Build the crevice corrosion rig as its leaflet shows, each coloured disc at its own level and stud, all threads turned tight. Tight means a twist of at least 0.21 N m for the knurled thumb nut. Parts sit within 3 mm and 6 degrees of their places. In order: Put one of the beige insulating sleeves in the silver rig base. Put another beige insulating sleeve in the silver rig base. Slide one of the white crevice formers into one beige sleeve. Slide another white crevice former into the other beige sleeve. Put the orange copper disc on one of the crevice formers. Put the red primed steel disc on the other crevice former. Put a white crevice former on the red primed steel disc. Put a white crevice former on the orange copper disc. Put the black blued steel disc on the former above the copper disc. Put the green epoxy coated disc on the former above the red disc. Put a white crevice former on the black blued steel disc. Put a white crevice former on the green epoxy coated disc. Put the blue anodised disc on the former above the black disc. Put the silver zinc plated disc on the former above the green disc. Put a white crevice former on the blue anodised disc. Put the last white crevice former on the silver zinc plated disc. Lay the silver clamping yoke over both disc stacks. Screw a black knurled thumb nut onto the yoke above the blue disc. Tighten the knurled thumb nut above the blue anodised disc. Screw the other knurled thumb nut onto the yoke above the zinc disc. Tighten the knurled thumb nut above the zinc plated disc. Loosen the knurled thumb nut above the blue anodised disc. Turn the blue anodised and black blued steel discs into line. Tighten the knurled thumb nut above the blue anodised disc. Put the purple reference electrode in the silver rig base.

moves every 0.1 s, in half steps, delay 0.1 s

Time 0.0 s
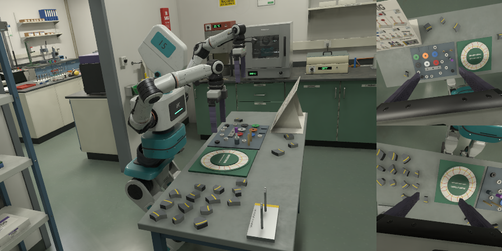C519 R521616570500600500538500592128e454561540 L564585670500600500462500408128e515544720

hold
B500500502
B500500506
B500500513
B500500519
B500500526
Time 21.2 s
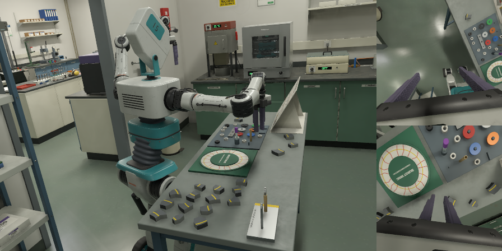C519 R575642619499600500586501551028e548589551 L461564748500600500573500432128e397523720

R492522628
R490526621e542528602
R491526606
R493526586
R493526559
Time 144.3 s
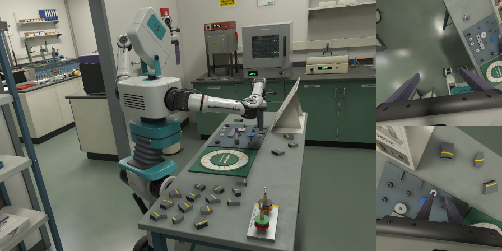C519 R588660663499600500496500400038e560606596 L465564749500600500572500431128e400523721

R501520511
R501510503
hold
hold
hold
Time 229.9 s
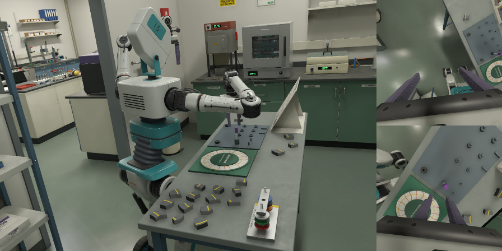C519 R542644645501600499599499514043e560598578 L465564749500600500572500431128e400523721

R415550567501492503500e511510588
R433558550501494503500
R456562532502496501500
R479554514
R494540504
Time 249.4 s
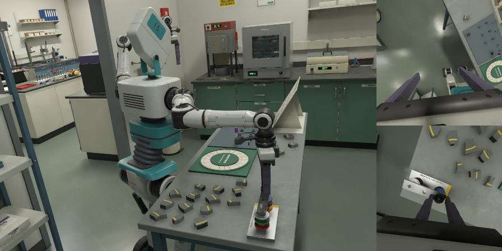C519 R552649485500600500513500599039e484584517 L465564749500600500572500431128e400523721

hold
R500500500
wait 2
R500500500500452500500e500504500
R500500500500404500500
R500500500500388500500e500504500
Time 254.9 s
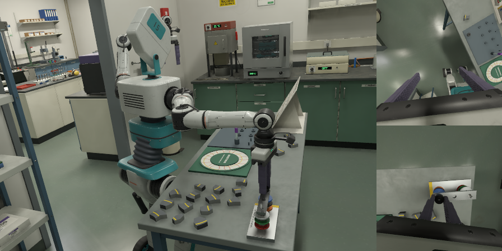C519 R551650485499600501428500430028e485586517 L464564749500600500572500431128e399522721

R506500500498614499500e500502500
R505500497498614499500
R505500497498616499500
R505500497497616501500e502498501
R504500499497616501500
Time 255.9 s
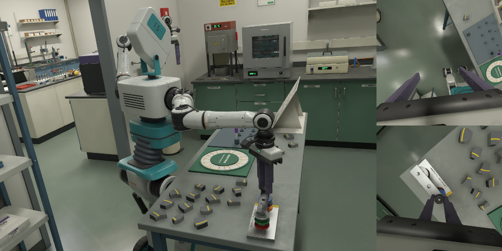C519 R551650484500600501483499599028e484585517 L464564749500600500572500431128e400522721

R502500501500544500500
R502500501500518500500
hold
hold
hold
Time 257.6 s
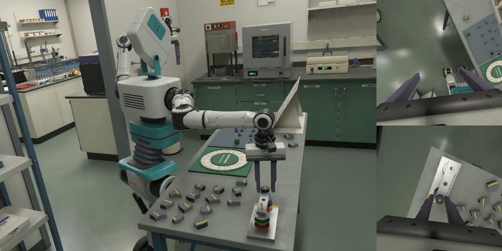C519 R552650484500600501400500503038e484585517 L465564749500600500572500431128e400523721

R500500500500388500500e500506500
R500500500500386500500
R500500500500386500500
R500500500500388500500
R500500500501388498500e498506499
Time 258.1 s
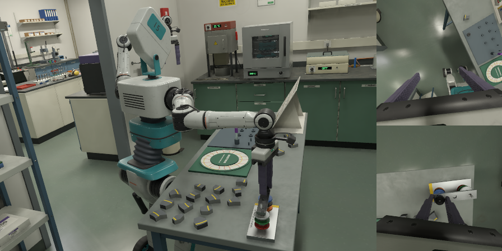C519 R552650485499600501460500408038e485585517 L465564749500600500572500431128e400522721

R500500500501386498500
R498500499500386500500
R498500499500386500500e500500500
R500500500500388500500
R500500500500388500500
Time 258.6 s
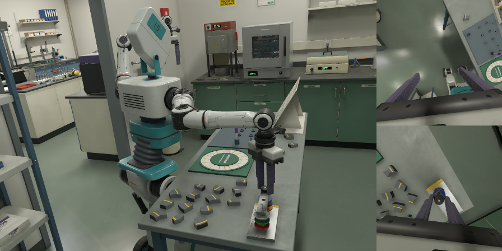C519 R551650485500600500563500422038e484586517 L464564749500600500572500431128e400523721

R500500500500386500500e503506499
R500500500500386500500
R502500501500386500500
R500500500500388500500
R500500500500388500500e500502500
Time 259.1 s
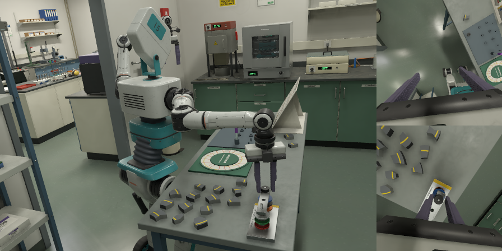C519 R552650485500600500598500519038e484585517 L465564749500600500572500431128e400523721

R500500500500392500480
R500500500500422500500
R500500500500458500500
R500500500500482500500
R503500503500494500500
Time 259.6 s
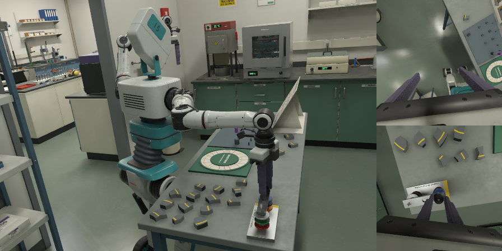C519 R551650484500600500562500579028e484585517 L464564749500600500572500431128e400523721

hold
hold
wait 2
R502500501500548500500e500508500
R502500501500596500500
R503500503500614500500
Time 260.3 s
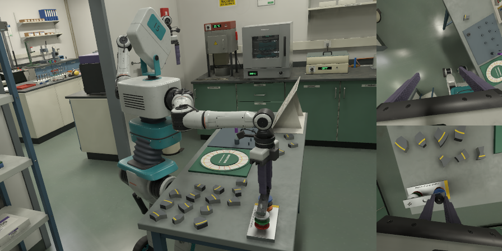C519 R551650484500600500578500562028e484586517 L464564749500600500572500431128e400522721

R503500503500616500500e497502501
R503500503500616500500
R503500503500614500500
R503500503500614500500e504504499
R505500504500616500500
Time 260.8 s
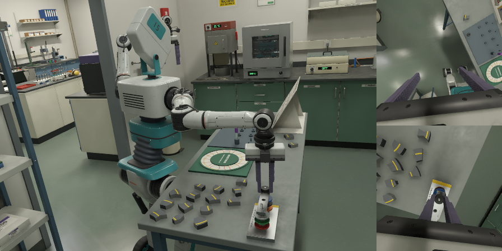C519 R551650484499600500595500470028e484585517 L464564749500600500572500431128e399522721

R506500502500616500500
R506500502501614498500e500502500
R506500502499616497500
R506500502499616497500
R506500502499614497500e498506499
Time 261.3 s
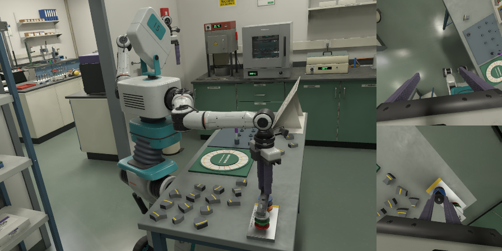C519 R551650484499600500507500400028e484585517 L464564749500600500572500431128e400523721

R506500500499616497500
R506500500498616499500
R506500500498616499500
R506500500498616499500e497504501
R504500499498614499500
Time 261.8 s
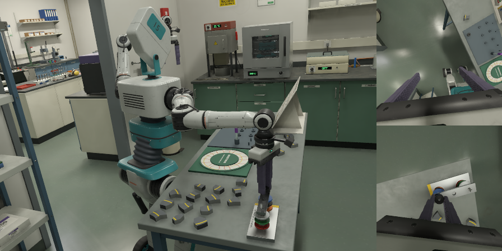C519 R551650485499600501415500447028e484586517 L464564749500600500572500431128e399523721

R504500499498614499500
R504500499498616499500e503502499
R504500499498616499500
R504500499498616499500
R504500499498616499500e500498500
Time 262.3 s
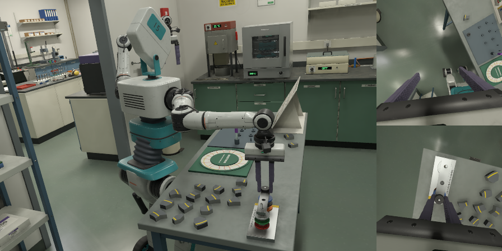C519 R551650485500600501414500550028e484585517 L464564749500600500572500431128e400523721

R503500499500616500500
R503500499500614500500e497504501
R502500501500610500511
R502500501500580500500
R502500501500544500500
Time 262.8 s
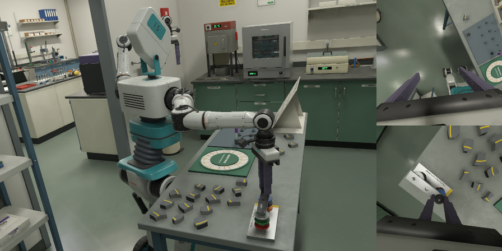C519 R551650484500600500500500600028e484585517 L464564749500600500572500431128e400522721

R502500501500518500500
hold
hold
hold
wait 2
R500500500500452500500e500506500
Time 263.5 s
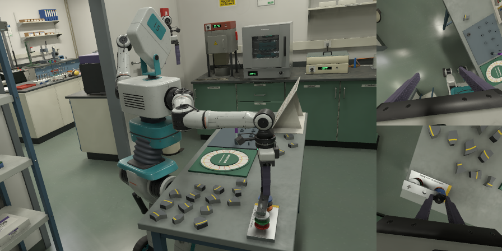C519 R552650485500600501512500599039e484585517 L464564749500600500572500431128e399522721

R500500500500404500500
R500500500500388500500
R500500500500388500500e500500500
R500500500501388498500
R500500500501386498500e498504499
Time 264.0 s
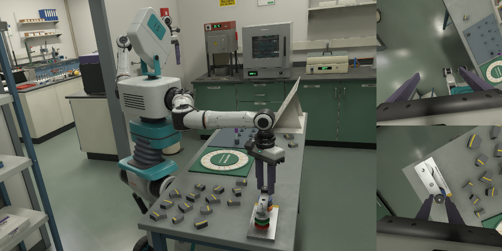C519 R551650485500600500438499579039e484585517 L464564749500600500572500431128e400523721

R500500500500386500500
R500502500500386500500
R500502500500386500500e500506500
R500500500500388500500
R500500500500388500500
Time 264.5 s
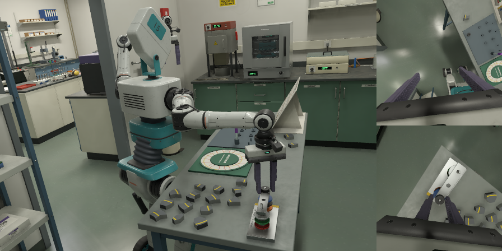C519 R551650485500600501402500482039e484586517 L465564749500600500572500431128e400523721

R500500500500386500500e500500500
R500498500501386498500
R500500500501388498500
R498500499500388500500e503502499
R500500500500386500500
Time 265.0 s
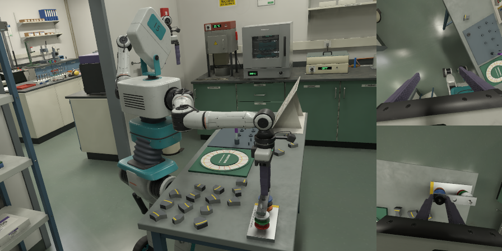C519 R551650485500600500480500402039e484586517 L464564749500600500572500431128e400523721

R502500501500386500500
R500500500500388500500e500500500
R500500500500388500500
R500500500500386500500e503504499
R500500500500386500500
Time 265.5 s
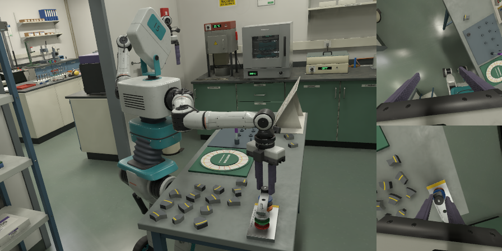C519 R552650485500600500570500429039e484586517 L464564749500600500572500431128e400523721

R500500500500386500500
R498500499500386500500e503500499
R500500500500388500500
R502500501500388500500e503506499
R500500500500392500479
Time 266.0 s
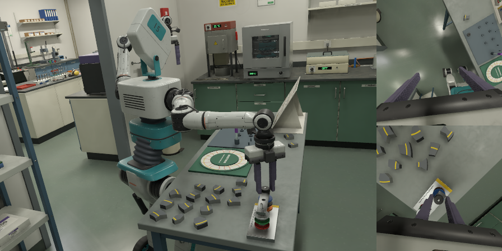C519 R552650485500600500596500529039e484586517 L465564749500600500572500431128e400523721

R500502500500422500500
R500500500499458502500
R500498500500482500500
R500500500
hold
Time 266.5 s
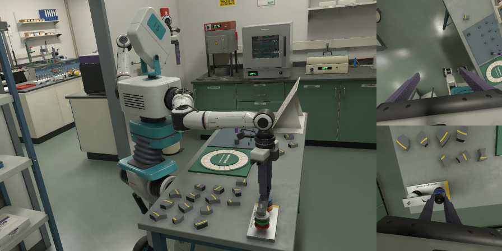C519 R551650484500600500561500579028e484586517 L465564749500600500572500431128e400522721

hold
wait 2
R501500503500548500500
R501500503500598500500e500506500
R501500503500614500500
R503500503500616500500
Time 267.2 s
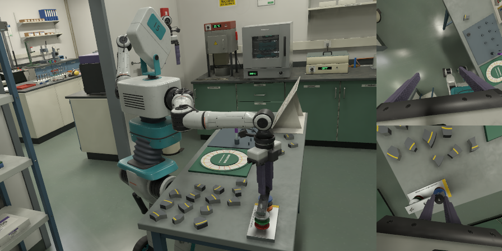C519 R551650484500600500585500553028e484586517 L464564749500600500572500431128e399523721

R503500503500616500500e504500499
R503500503500614500500
R503500503500596500500
R505500504500576500500e502500501
R505500504500568500500
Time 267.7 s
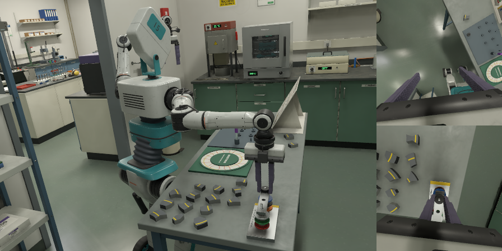C519 R551650484500600500589500454028e484585517 L464564749500600500572500431128e400522721

R506500502501568498500
R506500502501568498500e500502500
R506500502501566498500
R506500502501566498500
R506500502501566498500e500502500
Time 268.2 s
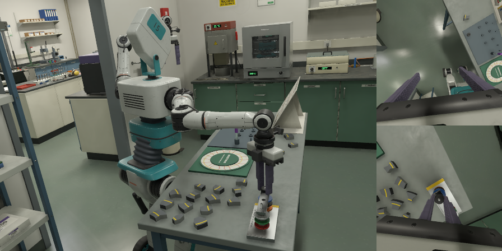C519 R551650484499600500545500411028e484586517 L464564749500600500572500431128e400523721

R506500502501568498500
R506500502501568498500e503506499
R506500500498566499500
R506500500498566499500
R506500500499568497500
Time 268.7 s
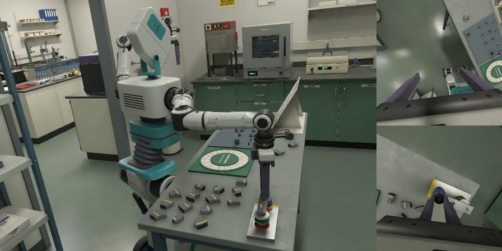C519 R551650484499600500484500401028e484586517 L464564749500600500572500431128e400523721

R506500500499568497500e498506499
R506500500499568497500
R506500500499568497500
R506500500498568499500
R506500500498562499500
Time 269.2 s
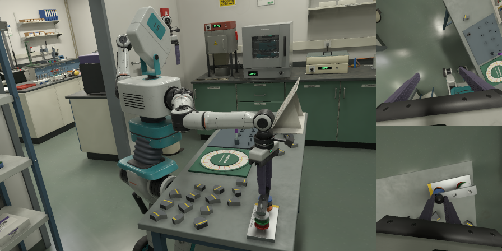C519 R551650485499600501425500434028e484586517 L464564749500600500572500431128e399522721

R504500499498540499500
hold
hold
hold
R504500499498524499500e500508500
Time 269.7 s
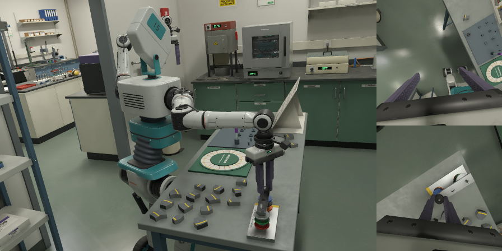C519 R551650485499600501412500453028e484585517 L464564749500600500572500431128e399522721

R504500499498546499500
R504500499498554499500
R504500499498556499500
R504500499498556499500
R504500499500552500500
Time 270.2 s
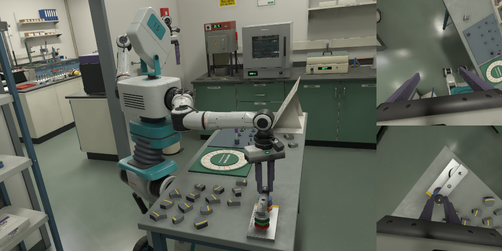C519 R551650485500600500400500494028e484586517 L464564749500600500572500431128e399522721

R504500499500532500500
hold
hold
R503500499498524499500e503504499
R503500499498542499500
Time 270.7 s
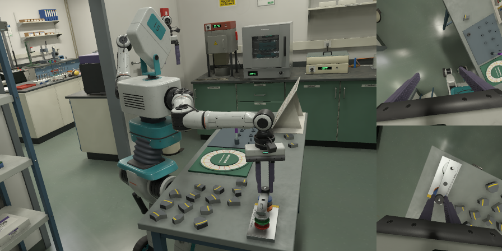C519 R551650485500600500401500514028e484586517 L464564749500600500572500431128e400523721

R503498499500530500500
R503498499500512500500
hold
hold
R503498499500524500500
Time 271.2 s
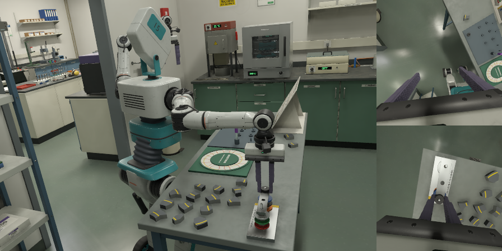C519 R551650485500600500405499531028e484586517 L464564749500600500572500431128e400523721

R503498499500540500500
R503498499500530500500
hold
hold
R503498499500524500500e504506499
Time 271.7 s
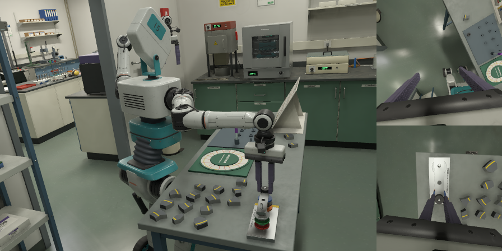C519 R551650485500600500412499548028e484585517 L464564749500600500572500431128e400523721

R503498499500542500500
R503498499500530500500
R503498499500512500500
hold
hold
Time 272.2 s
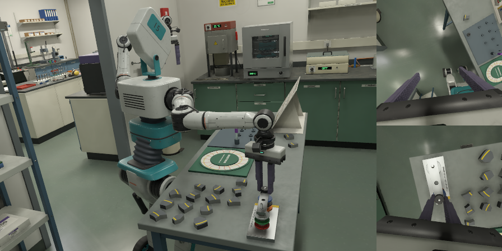C519 R551650485500600500423499564028e484586517 L464564749500600500572500431128e400523721

R503498499500454500500
R503498499500406500500e504502499
R503498499500390500500
R503498499500388500500
R504498499501386498500e500502500
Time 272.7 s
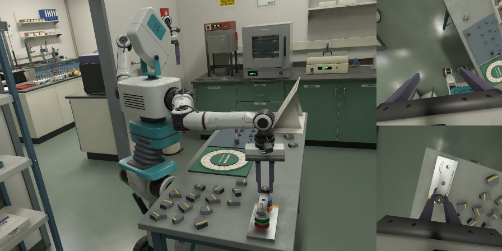C519 R551650485499600500400499504028e484586517 L464564749500600500572500431128e400523721

R504498499501386498500
R504498499501386498500
R504498499501386498500e500502500
R506498500501386498500
R506498500503386499500
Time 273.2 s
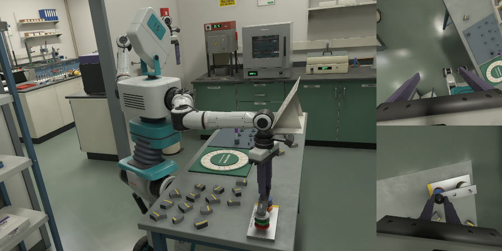C519 R551650485499600500449500414028e484586517 L464564749500600500572500431128e400523721

R506498500503386499500e506502500
R506498500503386499500
R506498502503386499500
R506498502503386499500e504504499
R506498502503386499500
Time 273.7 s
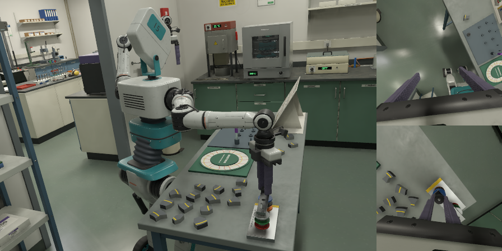C519 R551650484499600500552500415028e484586517 L464564749500600500572500431128e400523721

R506498502503386499500
R505498504503386499500e504502499
R505498504504386499500
R505498504504386501500
R503498503502386501500e502502501
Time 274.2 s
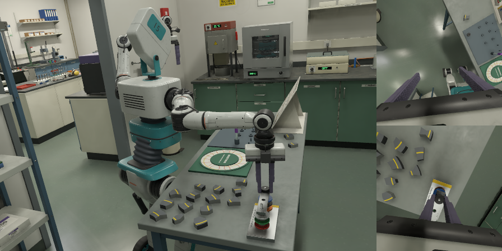C519 R551650484499600500600501495028e484586517 L464564749500600500572500431128e400523721

R503498503500388500500
R503498503500394500500
R503498503502422501500e499502502
R501498503502456501500
R501498503500480500500
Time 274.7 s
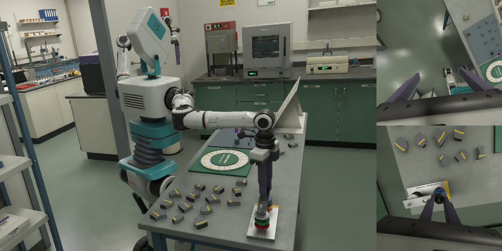C519 R551650484499600500559500581028e485586517 L464564749500600500572500431128e399522721

hold
hold
R501498503500546500500
R501498503500594500500e504502499
R501498503500610500500
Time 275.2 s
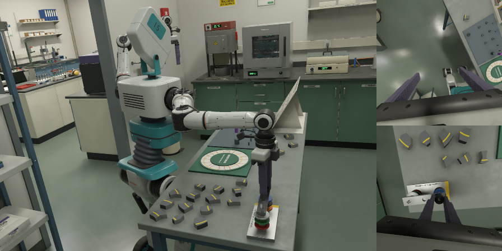C519 R551650484499600500565500576028e485586517 L465564748500600500572500431128e399522721

R503498503500610500500
R503498503498612499500e498504499
R503498503498608499500
R503498503500592500500
R503498503500574500500
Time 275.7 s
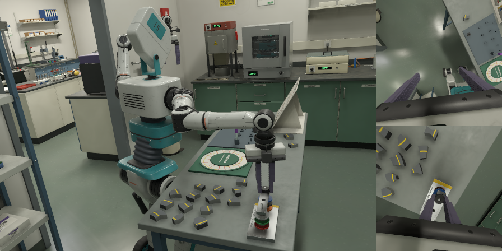C519 R551650484499600500599501483028e484586517 L464564748500600500572500431128e399522721

R505498504500566500500
R505498504500564500500e502504501
R505498504500564500500
R506498502500564500500
R506498502500564500500
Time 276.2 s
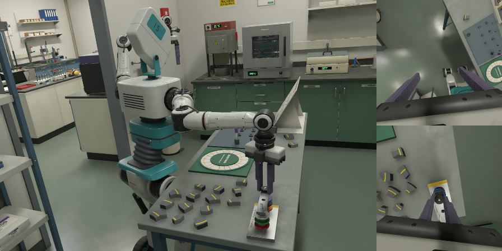C519 R551650484499600500564501423028e484586517 L464564749500600500572500431128e400523721

R506498502499564497500
R506498502499564497500e498502499
R506498502498564499500
R506498502498564499500
R506498502499564497500e498506499
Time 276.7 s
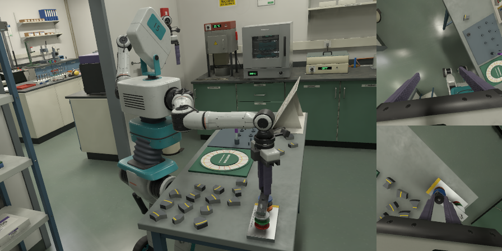C519 R551650484499600501509501400028e484585517 L464564748500600500572500431128e400523721

R506498500499564497500
R506498500499564497500
R506498500498564499500
R506498500498562499500
R506498500498546499500
